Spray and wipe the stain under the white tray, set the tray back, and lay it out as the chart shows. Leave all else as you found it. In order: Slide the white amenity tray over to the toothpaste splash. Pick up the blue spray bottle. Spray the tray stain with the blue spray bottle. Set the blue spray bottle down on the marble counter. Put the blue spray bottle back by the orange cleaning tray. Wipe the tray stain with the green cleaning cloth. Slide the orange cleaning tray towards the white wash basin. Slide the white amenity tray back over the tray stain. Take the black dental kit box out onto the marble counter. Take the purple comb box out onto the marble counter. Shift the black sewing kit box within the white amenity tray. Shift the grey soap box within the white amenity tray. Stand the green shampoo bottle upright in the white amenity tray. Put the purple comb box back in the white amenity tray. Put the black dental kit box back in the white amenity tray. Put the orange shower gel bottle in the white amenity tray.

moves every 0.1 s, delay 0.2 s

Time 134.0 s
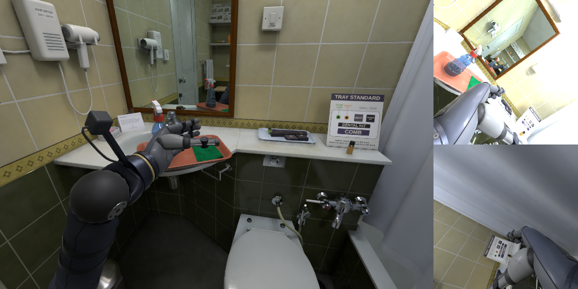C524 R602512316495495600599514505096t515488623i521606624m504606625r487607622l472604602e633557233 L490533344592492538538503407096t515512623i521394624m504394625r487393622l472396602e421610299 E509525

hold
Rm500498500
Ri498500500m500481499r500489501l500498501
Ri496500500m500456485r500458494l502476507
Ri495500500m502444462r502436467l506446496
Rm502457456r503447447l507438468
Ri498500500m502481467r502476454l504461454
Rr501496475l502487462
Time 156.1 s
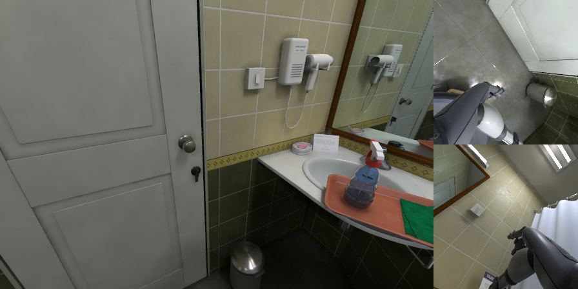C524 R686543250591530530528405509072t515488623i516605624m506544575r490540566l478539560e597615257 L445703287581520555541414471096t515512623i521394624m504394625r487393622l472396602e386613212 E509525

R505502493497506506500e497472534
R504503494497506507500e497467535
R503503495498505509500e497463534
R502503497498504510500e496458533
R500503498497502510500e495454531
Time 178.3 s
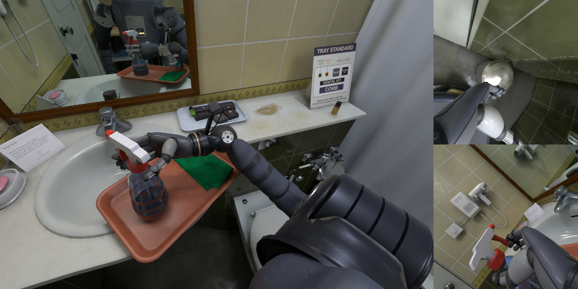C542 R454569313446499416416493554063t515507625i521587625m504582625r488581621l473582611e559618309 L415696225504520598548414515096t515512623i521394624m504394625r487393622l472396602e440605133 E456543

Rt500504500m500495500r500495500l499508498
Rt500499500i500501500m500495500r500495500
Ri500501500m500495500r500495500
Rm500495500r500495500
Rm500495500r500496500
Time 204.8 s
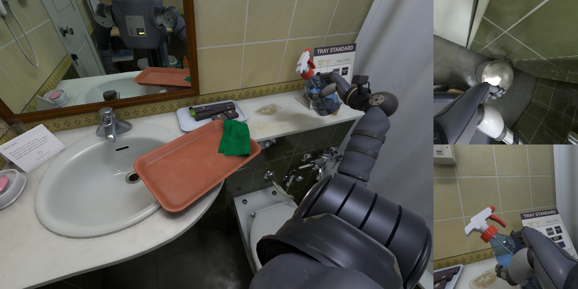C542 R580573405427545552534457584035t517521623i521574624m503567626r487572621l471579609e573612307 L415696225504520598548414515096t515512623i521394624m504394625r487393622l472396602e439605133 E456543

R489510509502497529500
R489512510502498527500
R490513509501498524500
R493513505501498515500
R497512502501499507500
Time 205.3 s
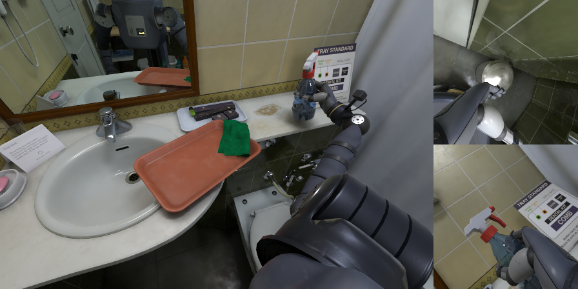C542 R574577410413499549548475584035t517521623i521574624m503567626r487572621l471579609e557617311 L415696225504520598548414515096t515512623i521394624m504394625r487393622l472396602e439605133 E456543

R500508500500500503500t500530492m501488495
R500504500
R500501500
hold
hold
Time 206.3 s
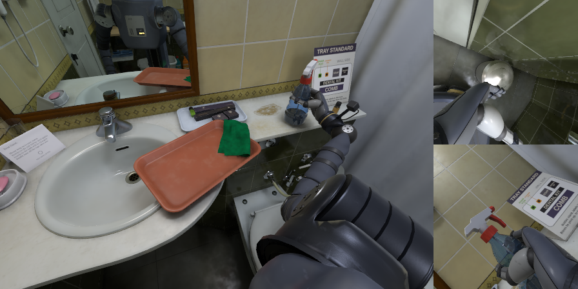C542 R573582411413492549549478584035t517521623i521574624m503568626r487572621l471579609e554619311 L415696225504520598548414515096t515512623i521394624m504394625r487393622l472396602e439605133 E456543

R500504500
R500505500
R500507500t500531491i499484497m501487495l501496501
R499500500t501535489i499481496m501486495
hold
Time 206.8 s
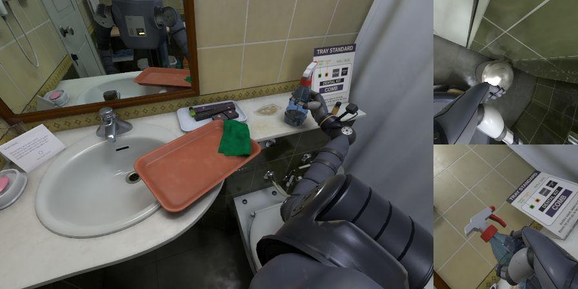C542 R574583411413492549549478584034t518522623i522575624m503568626r488573621l471579609e554619311 L415696225504520598548414515096t515512623i521394624m504394625r487393622l472396602e439605133 E456543

Rt500535488l501497500
R500500500l502498500
hold
hold
Rt499518496i499490499m501493498r500498500l501498500
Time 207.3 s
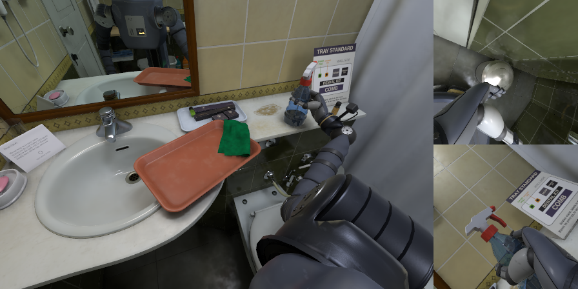C542 R573583411413492549549478584034t518522623i521575624m503568626r487573621l471579609e554619311 L415696225504520598548414515096t515512623i521394624m504394625r487393622l472396602e439605133 E456543

Rt500499500i500499500m500499500r500499500l500499500
Rt500499500i500501500m500501500r500502500l500501500
Rt500498500i500502500m500503500r500503500l500503500
Rt500498500i500503500m500504499r500505500
Rt499493500i500508500m500512499r500508500l500508500
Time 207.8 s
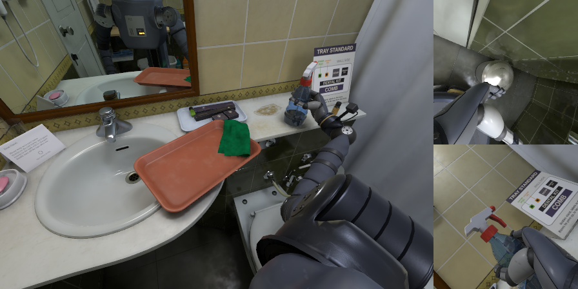C542 R573583411413492549549478584039t518519623i521577624m503569626r487574621l471580609e554619311 L415696225504520598548414515096t515512623i521394624m504394625r487393622l472396602e439605133 E456543

Rt498483501i500518500m500521499r500515500l501511499
Rt498476501i500523501m501525500r500521500l501516495
Rt498476500i500518501m501526500r500522500l502513494
Rl500512494
Ri500504499r500508500
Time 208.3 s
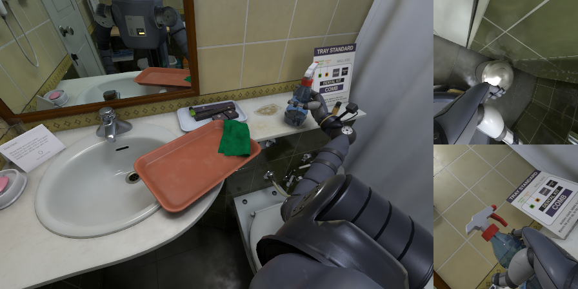C542 R573583411413492549549478584089t516495624i521602625m504597626r487597622l472597606e554619311 L415696225504520598548414515096t515512623i521394624m504394625r487393622l472396602e439605133 E456543

Rr500504500
Rt500499500r500503500
hold
hold
hold
hold
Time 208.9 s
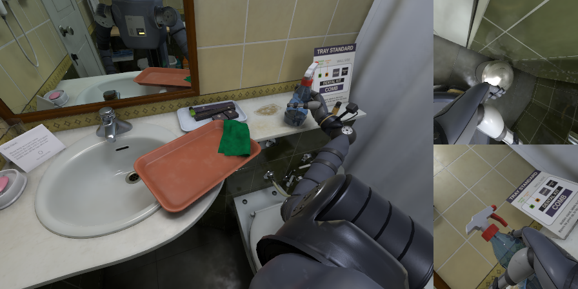C542 R573583411413492549549478584096t515488623i522606624m504606626r487607622l472605602e554619311 L415696225504520598548414515096t515512623i521394624m504394625r487393622l472396602e439605133 E456543

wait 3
R504494500497502501500
R509489500493504502500
R512486500491505502500
R512486500491504502500t500505501i499493501m500496499r500496500l501497502
R510486500492504501500t500506501m500495499r500495500
R508486500493504501500t500506502i500493501m500496500r500495500
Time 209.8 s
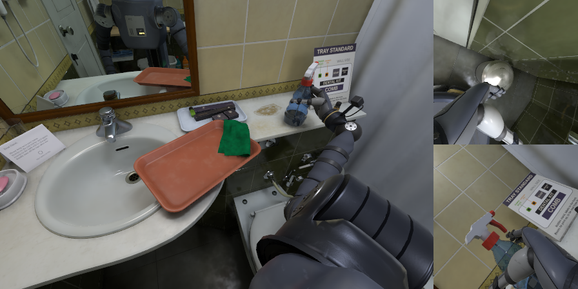C542 R577579411416495554554488583096t515488623i522605624m504606626r487607622l472605602e558618310 L415696225504520598548414515096t515512623i521394624m504394625r487393622l472396602e439605133 E456543

R507487500494504501500t500506501i500497500m500494500r500495500l500497502
R506488500495503501500r500495500l500497502
R503493500497502501500i500499500l500497502
R501498500l500497501
hold
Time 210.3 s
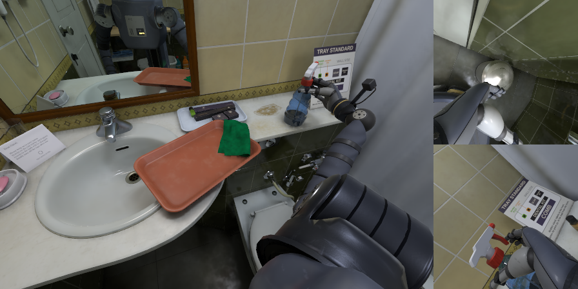C542 R582572411420500560560499580086t515496625i521597625m504597625r487598622l472600605e562616310 L415696225504520598548414515096t515512623i521394624m504394625r487393622l472396602e439605133 E456543

Rt499497499i500496500m500495500r500495500l500499501
Rt499494499l500495502
Ri500496500m500495500r500495500l500487503
Ri500496500m500495500r500495500l500487503
Ri500495500m500495500r500495500l500491501
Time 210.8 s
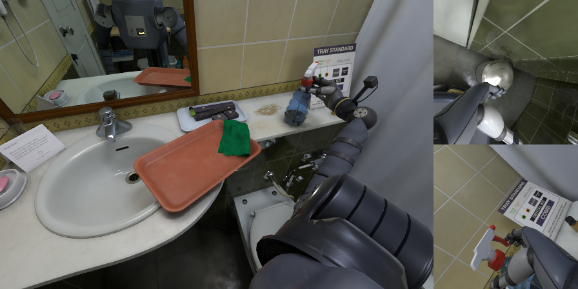C542 R582572411420500560560500580085t515493624i521593625m504593625r487593622l472594607e562616310 L415696225504520598548414515096t515512623i521394624m504394625r487393622l472396602e439605133 E456543

Rm500495500r500495500l500493500
Ri500496500m500495500r500495500l500494500
Ri500495500m500495500r500495500l500494500
Rm500495500r500495500l500494500
Ri500495500m500495500r500495500l500494500
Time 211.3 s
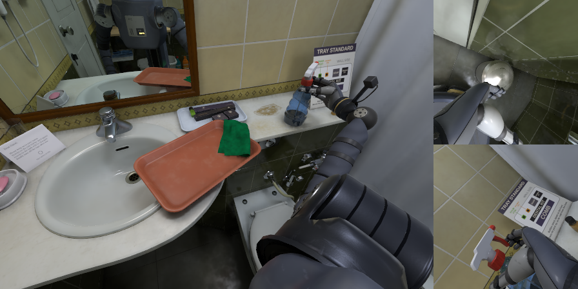C542 R582572411420500560560500580079t515492624i521587625m504586625r488586622l472579609e562616310 L415696225504520598548414515096t515512623i521394624m504394625r487393622l472396602e439605133 E456543

Ri500501500m500495500r500495500l500494500
Rm500495500r500495500l500494500
Ri500502500m500495500r500495500l500495500
Rm500495500r500495500l500495500
Rm500495500r500495500l501495500
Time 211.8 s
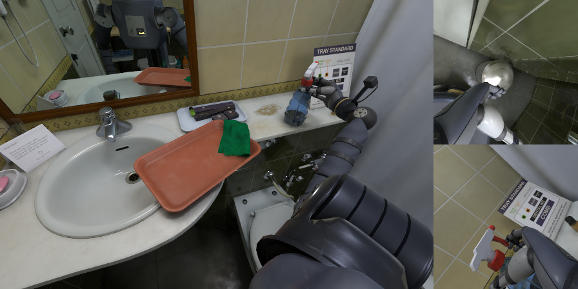C542 R582572411420500560560500580075t515492624i521586625m504578625r488578622l472570609e562616310 L415696225504520598548414515096t515512623i521394624m504394625r487393622l472396602e439605133 E456543

Rm500495500r500495500l501495500
Rm500495500r500495500l501500500
Rm500496500r500495500
Rm500496500r500495500l500502500
Rm500496500r500495500
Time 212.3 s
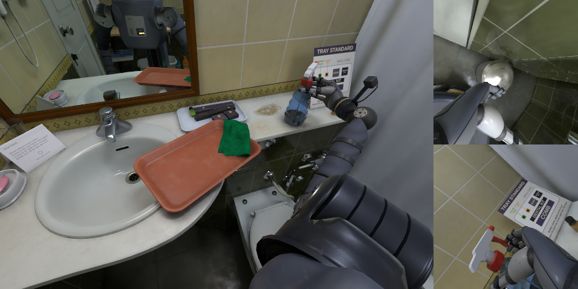C542 R582572411420500560560500580071t515492624i521586625m504570625r488571622l473565609e562616310 L415696225504520598548414515096t515512623i521394624m504394625r487393622l472396602e439605133 E456543

Rm500496500r500495500
Rm500496500r500495500
Rm500495500r500495500
Rr500499500
Rm500495500r500501500
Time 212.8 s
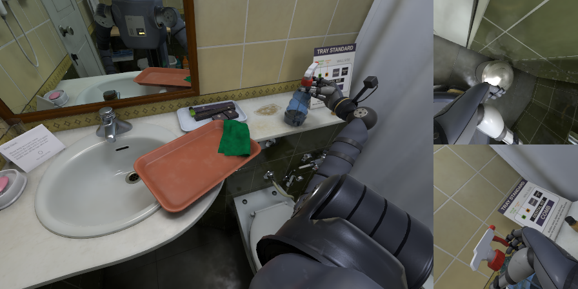C542 R582572411420500560560500580068t515492624i521586625m504564625r488564622l473567609e562616310 L415696225504520598548414515096t515512623i521394624m504394625r487393622l472396602e439605133 E456543

Rm500495500
Rm500495500
Rm500495500
Rm500495500
Rm500497500
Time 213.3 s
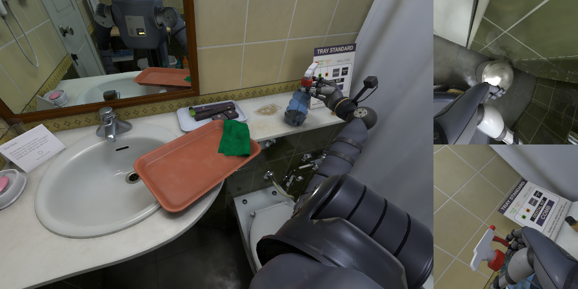C542 R582572411420500560560500580065t515492624i521586625m504557625r488564622l473567609e562616310 L415696225504520598548414515096t515512623i521394624m504394625r487393622l472396602e439605133 E456543

Rt500505501i500498500m500500499r500502500l500501500
Rt500510502i500496500m500500499
Rt500513503i500494500m500499499
Rm500498499r500500499
Rt500507501i500496500m500497499r500498499
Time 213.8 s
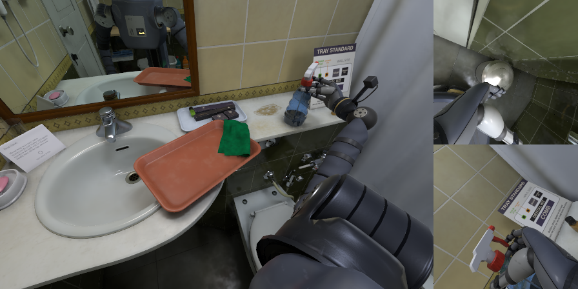C542 R582572411420500560560500580056t515498626i521583625m504556625r488566622l473567609e562616310 L415696225504520598548414515096t515512623i521394624m504394625r487393622l472396602e439605133 E456543

hold
Ri500497500r500499500
Ri500496500
Rt500503500m500498499
hold
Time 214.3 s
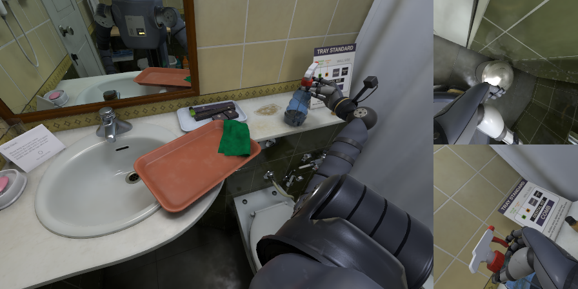C542 R582572411420500560560500580048t515504627i521581626m504554625r488564621l473567609e562616310 L415696225504520598548414515096t515512623i521394624m504394625r487393622l472396602e439605133 E456543

Rm500498499
R500498499t500504500
R499489496500499500500t500505500i500496499m500497499r500499500
R497477492
R493467488500498500500t502506500i500496499
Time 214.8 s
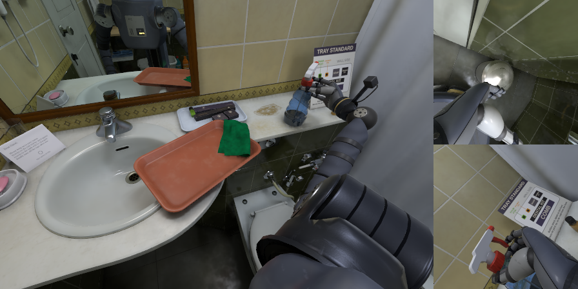C542 R582571411420500560560500580047t514504626i521580626m504553624r488565621l473567609e563615310 L415696225504520598548414515096t515512623i521394624m504394625r487393622l472396602e439605133 E456543

R486465483500495500500t503506500i500496500
R474472478500489500500
R463481474500483500500t503506500i500495500m500497499
R457487472501480501500t503506500
R454490471501479501500t502507500i500494499m500496499
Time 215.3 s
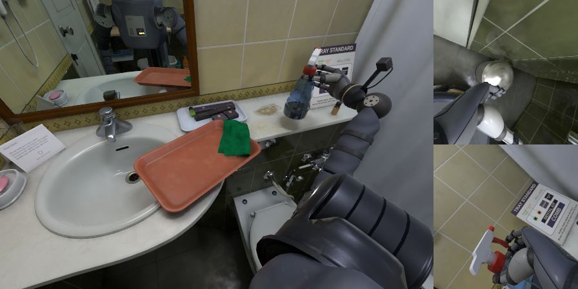C542 R572557402413500550550500587046t514505626i521580625m504552624r488564621l473567609e566613311 L415696225504520598548414515096t515512623i521394624m504394625r487393622l472396602e439605133 E456543

R453491471500478500500t502508500
R453492471500478500500t502509500i500493499m500495499
R452493471501479501500
R451494472501479501500t502510500
R451495472501479501500
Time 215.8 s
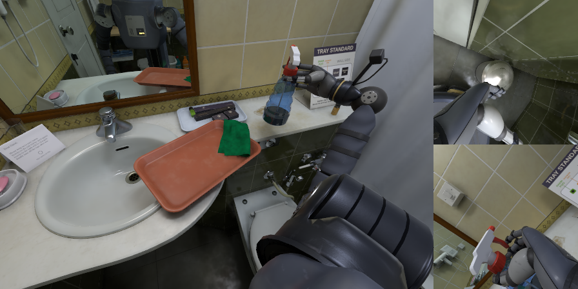C542 R547552385401499513513500599045t514505625i521579625m504551625r488564621l473567609e564615310 L415696225504520598548414515096t515512623i521394624m504394625r487393622l472396602e439605133 E456543

R451496472500480501500
R450498473500481500500
R450500474501482500500e483504503
R449501474501482501500e480505502
R449502473500482501500e481505501
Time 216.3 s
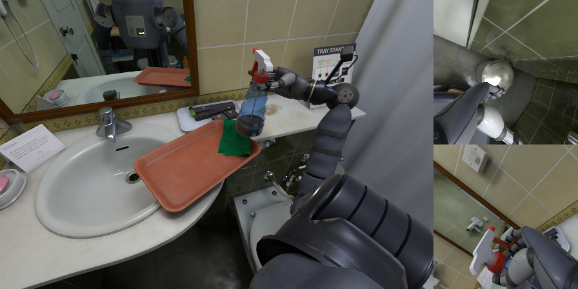C542 R519550369403499477477499597044t514505625i521578625m504550625r488564621l473567609e557617311 L415696225504520598548414515096t515512623i521394624m504394625r487393622l472396602e439605133 E456543

R449502474500483500500e481505501
R449503474500484500500e479504501
R448504475500484501500e478504501
R448504475500484501500m501495498e477503502
R450504475500485500500e476502503
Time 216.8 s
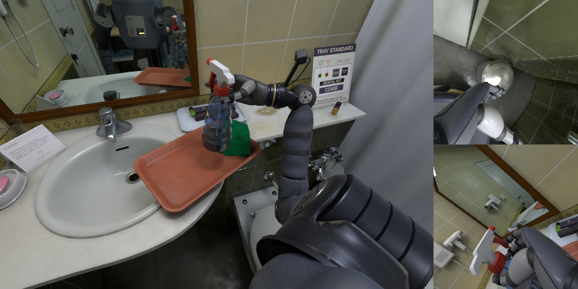C542 R492552354415498447447498585044t514505625i521578625m504550625r488564621l473567609e546620312 L415696225504520598548414515096t515512623i521394624m504394625r487393622l472396602e439605133 E456543

R454504477501486500500e476501503
R465503483501489500500e480500502
R477502489500493500500
R487501495
R494500498500499500500
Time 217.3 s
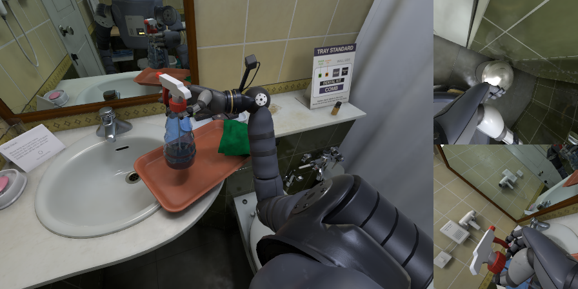C542 R469554342431498427427497569044t515505625i521578625m504550625r488564621l473567609e535620313 L416696225504520598548414515096t515512623i521394624m504394625r487393622l472396602e439605133 E456543

R498499499
hold
hold
hold
Re518497504
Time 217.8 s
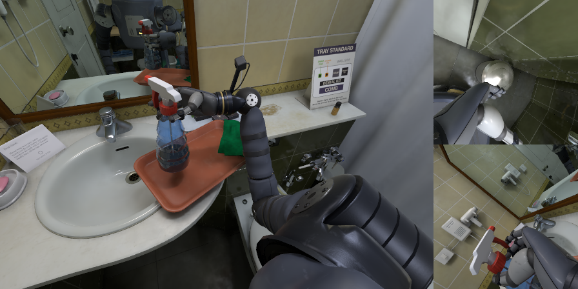C542 R466554341433498426426497567044t515505625i521578625m504550625r488564621l473567609e534620313 L415696225504520598548414515096t515512623i521394624m504394625r487393622l472396602e439605133 E456543

Rm500494497e536493507
Re542490509
Re541487509
Re540484509
Re538481508
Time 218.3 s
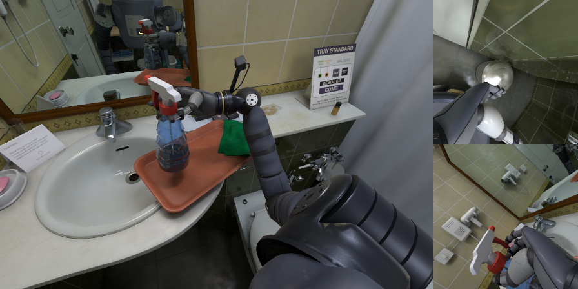C542 R466554341433498426426497567044t515505625i521578625m504550625r488564621l473567609e550615317 L415696225504520598548414515096t515512623i521394624m504394625r487393622l472396602e439605133 E456543

Re536479508
Re532478508
Re519486505
hold
hold
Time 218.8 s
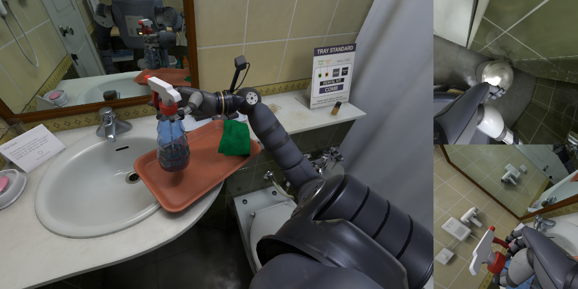C542 R466554341433498426426497567044t515505625i521578625m504550625r488564621l473567609e567605321 L415696225504520598548414515096t515512623i521394624m504394625r487393622l472396602e439605133 E456543

hold
hold
hold
R500508500
R500516500
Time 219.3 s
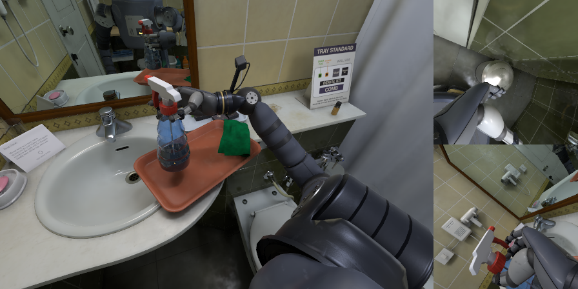C542 R466554341433498426426497567044t515505625i521578625m504550625r488564621l473567609e567605321 L415696225504520598548414515096t515512623i521394624m504394625r487393622l472396602e439605133 E456543

R501520500t502511500m501494496
R501521500
R500520499
R500516500
R500509500
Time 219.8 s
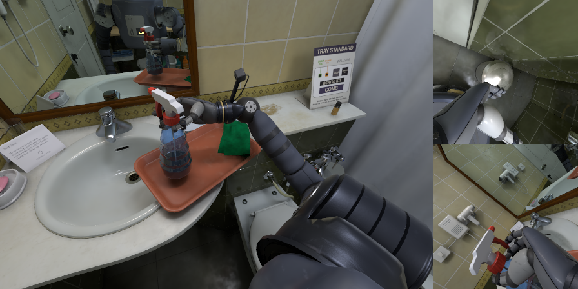C542 R466563341433498426426497567044t515504625i521578625m504549624r488564621l473567609e567610315 L415696225504520598548414515096t515512623i521394624m504394625r487393622l472396602e439605133 E456543

R500503500499500500500
hold
R500499499500500500500
hold
R500502500
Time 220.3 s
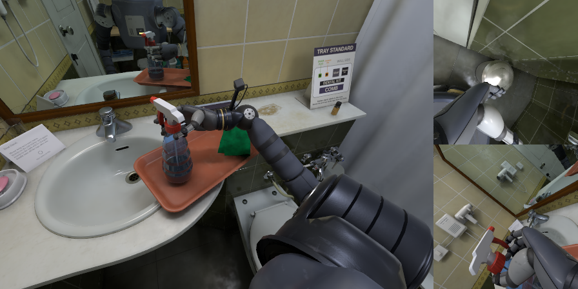C542 R466567341433497426426497568044t515504625i521578625m504549624r488564621l473567609e567612313 L415696225504520598548414515096t515512623i521394624m504394625r487393622l472396602e439605133 E456543

R500504500
R500505500
R500505500
R500505500
R500506500
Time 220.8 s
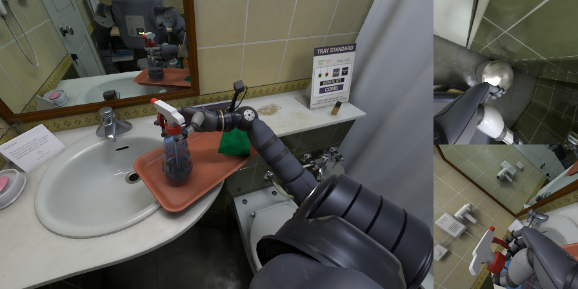C542 R466568341433497426426497568044t515505625i521578625m504549624r488564621l473567609e567613312 L415696225504520598548414515096t515512623i521394624m504394625r487393622l472396602e439605133 E456543

R500499500t499511500
hold
hold
hold
hold
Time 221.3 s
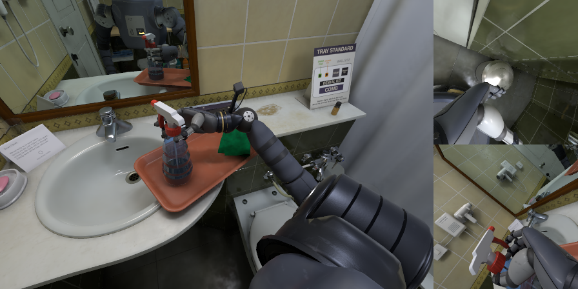C542 R466569341433497426426497568044t515505625i521578625m504549624r488564621l473567609e567612312 L415696225504520598548414515096t515512623i521394624m504394625r487393622l472396602e439605133 E456543

hold
Rt500509501i500495500m500495498
R501500500t500503500i500498500m500498499
Rt500499500i500501500m500501500r500501500l500501500
Rt500498500i500502500m500502500r500502500l500502500
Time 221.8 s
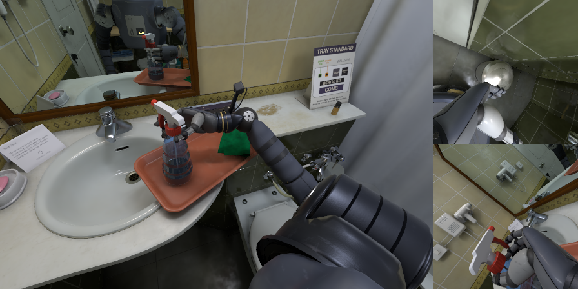C542 R466569341433497426426497568044t515504625i521578625m504549624r488564621l473567609e567612312 L415696225504520598548414515096t515512623i521394624m504394625r487393622l472396602e439605133 E456543

Rt500497500i500504500m500503500r500504500l500504500
Rt500496500i500504500m500504500r500505500l500505500
Rt500491499i500511500m500519500r500516501l500518500
Rt501486498i500518500m500532501r500525501l498526497
Rt500489499i500519500m500548501r500530502l498528493
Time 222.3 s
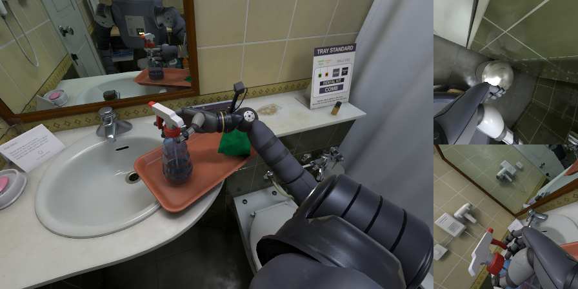C542 R467569341433497426426497568053t515500625i521582625m504554625r488568621l473572609e567612312 L415696225504520598548414515096t515512623i521394624m504394625r487393622l472396602e439605133 E456543

Rm500538500r500522500l500518493
Rt500499500i500507499r500514499l501509495
Ri500503499r500509498
hold
Rl500499501
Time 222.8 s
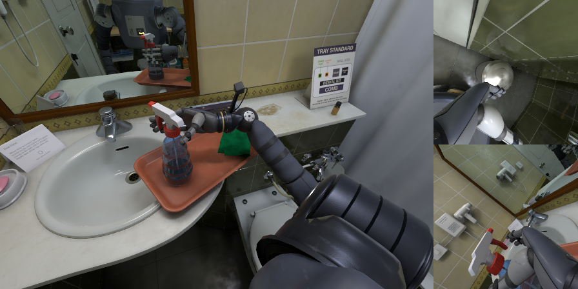C542 R467569341433497426426497568096t515487623i521604625m504605625r487603622l472603602e567612312 L415696225504520598548414515096t515512623i521394624m504394625r487393622l472396602e439605133 E456543

hold
hold
Rl500501499
hold
hold
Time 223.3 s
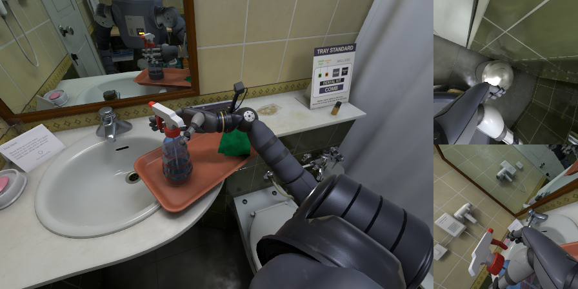C542 R467569341433497426426497568096t515488623i521605625m504606625r487607621l472603603e567612312 L415696225504520598548414515096t515512623i521394624m504394625r487393622l472396602e439605133 E456543

R508501509l500499501
R516501519
R523501527l500499501
R527501530l500501500
R529501531502500499500
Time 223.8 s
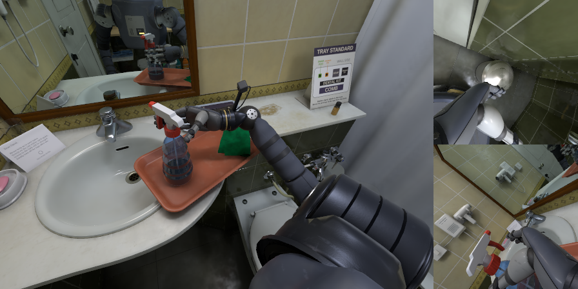C542 R471569347432497426426497568096t515488623i521605625m504606625r487607621l472603603e568611313 L415696225504520598548414515096t515512623i521394624m504394625r487393622l472396602e439605133 E456543

R529502529505500496500t500504501i500496501m500496500r500495500l500497502
R529504523512501488500t500512501i500488501m500488500r500488500l500491505
R528505516521503479500m500488500r500488500l500490505
R527506510526503475500t500513500i500493499m500488500r500488500l501491504
R524507507527503473500t500505500i500494499m500495500r500495500l501498501
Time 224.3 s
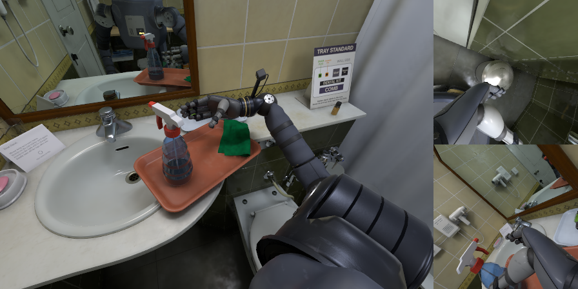C542 R487571361432516428427498568087t515495624i521596627m504599625r487599622l472598606e576601319 L415696225504520598548414515096t515512623i521394624m504394625r487393622l472396602e439605133 E456543

R522508505527503473500t500506500i500497499m500495500r500495500l500497501
R522509504527503473500t500503500i500501500m500499500r500496500l500498501
R520513504527503473500t500512500i500498500m500497500r500497500
R517517503527503473500t500501500i500498500
R514522502527502474500t500509500i500493500m500497500
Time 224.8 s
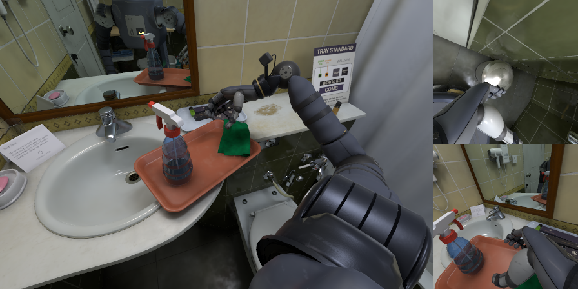C542 R501578366453577456431499572069t515505624i521590625m504590625r487589621l472591609e588584321 L415696225504520598548414515096t515512623i521394624m504394625r487393622l472396602e439605133 E456543

R511525501525502475500t500496500i500499500m500499500
R507520500519502481500
R504513500512501488500
R502508500506501494500t500497500
R501505500503501497500
